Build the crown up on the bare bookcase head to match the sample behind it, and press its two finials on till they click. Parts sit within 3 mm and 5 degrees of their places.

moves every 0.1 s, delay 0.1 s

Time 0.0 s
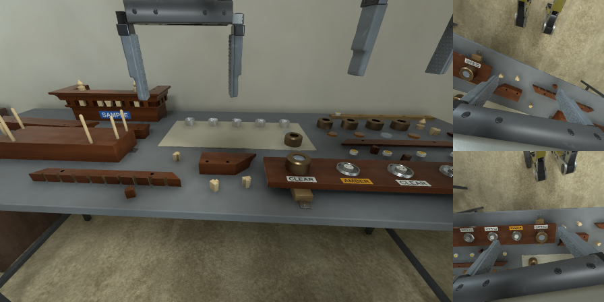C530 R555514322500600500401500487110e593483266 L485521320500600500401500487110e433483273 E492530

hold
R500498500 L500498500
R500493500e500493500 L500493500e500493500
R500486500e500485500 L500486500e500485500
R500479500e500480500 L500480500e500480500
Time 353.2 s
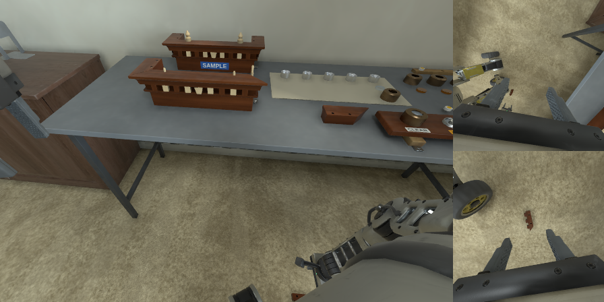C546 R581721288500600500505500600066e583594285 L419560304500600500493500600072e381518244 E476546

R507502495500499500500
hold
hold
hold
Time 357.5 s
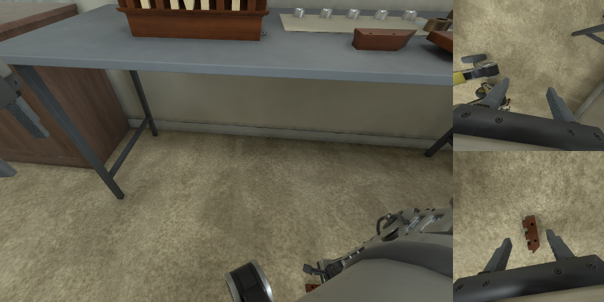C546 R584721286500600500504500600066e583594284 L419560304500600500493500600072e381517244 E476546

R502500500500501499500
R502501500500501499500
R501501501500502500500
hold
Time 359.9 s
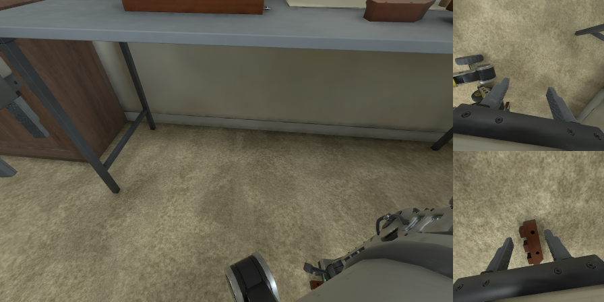C546 R585721287500600500507500600060e583594284 L419560304500600500493500600072e381517244 E476546

R500505500e500505500 L500505500e500505500
R500512500e501512500 L500512500e500512500
R500516500e501516500 L500516500e500516500
R500513500e501513500 L500513500e500514500
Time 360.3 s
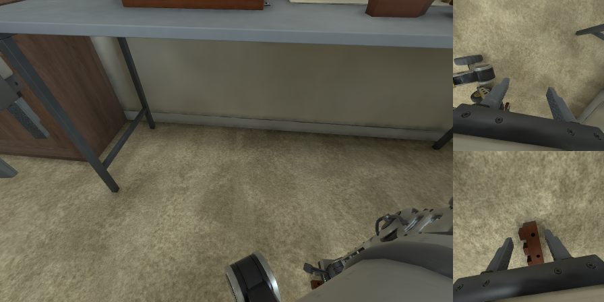C546 R584721287500600500507500600060e583594284 L419560304500600500493500600072e381517244 E476546

R500506500e501506500 L500506500
hold
hold
hold
hold
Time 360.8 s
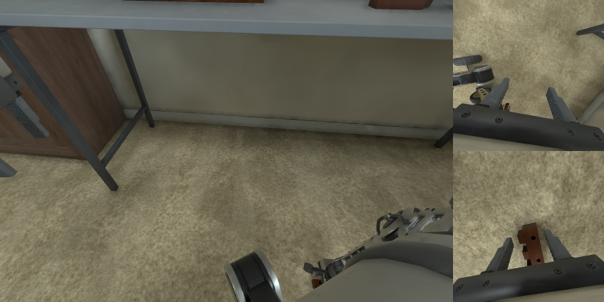C546 R585721287500600500507500600060e583594284 L419560304500600500493500600072e381518244 E476546

R501504499
R501507499
R501508498499500500500
R500509500
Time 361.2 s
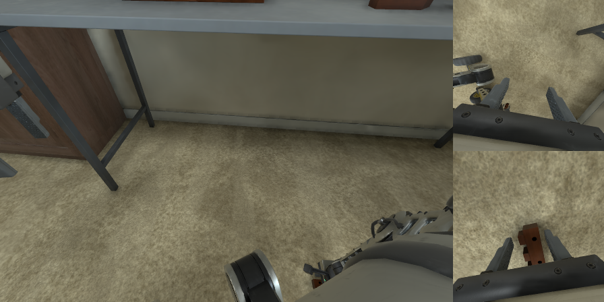C546 R585724286500600499507501600060e579597283 L419560304500600500493500600072e381518244 E476546

R500509501
R500507501
hold
R499501501
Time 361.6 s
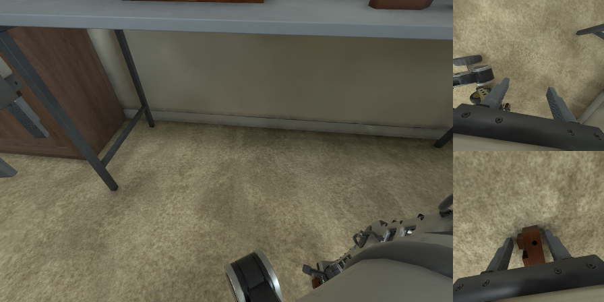C546 R585726286500600499507501600060e573601280 L419560304500600500493500600072e381518244 E476546

hold
R500500500500500500460
R500500499500500500460
R500500500500500500460
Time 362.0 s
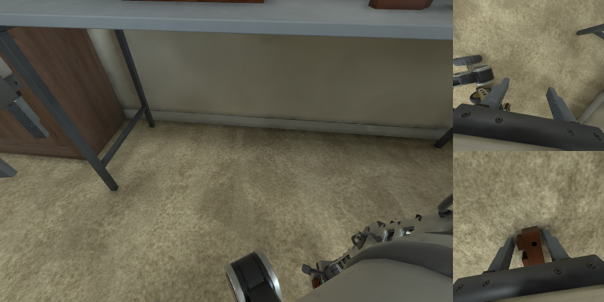C546 R585726286500600499507501600039e572601280 L419560304500600500493500600072e381518244 E476546

R500500500500500500490
R500500500500500500490
R500500500500500500490
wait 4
R500498500e500498501 L500498500
R500493500e500493501 L500493500e500493500
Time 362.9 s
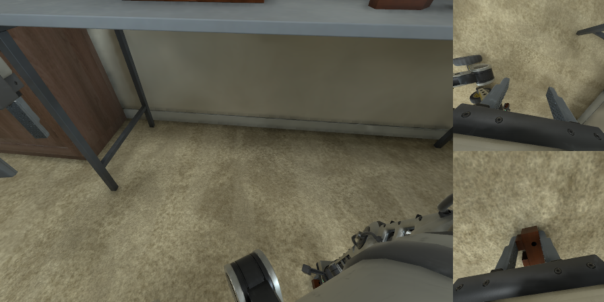C546 R585726286500600499507501600039e572600281 L419560304500600500493500600072e381517244 E476546

R501486500e500486500 L500486500e500485500
R501479500e506477503 L500479500e500480500
R500473500e515470508 L500474500e501478500
R499475500e509474505 L500476500e500479500
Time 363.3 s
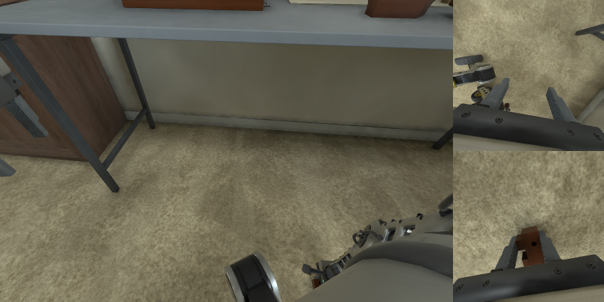C546 R585725286500600499507501600039e576597283 L419559304500600500493500600072e381516244 E476546

R499478500e502478501 L500479500e500479500
R499481499e498481499 L500481500e500480500
R501480499e500480500 L500480500e500480500
R500480499e500480500 L500480501e500480500
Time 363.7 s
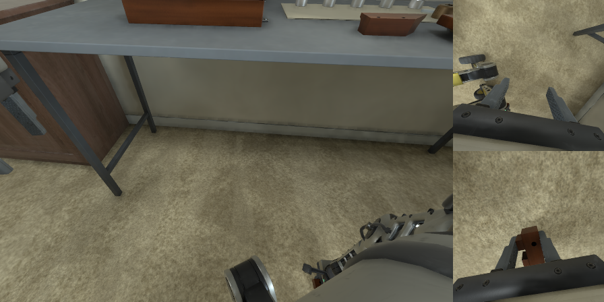C546 R585725286500600499507501600039e576597283 L419558304500600500493500600072e381516244 E476546

R501480501e500480500 L500480501e500480500
R500481500e498481499 L500482500e500481500
R500484500e491485496 L500485500e499482499
R500490500e486492492 L500490500e499486499
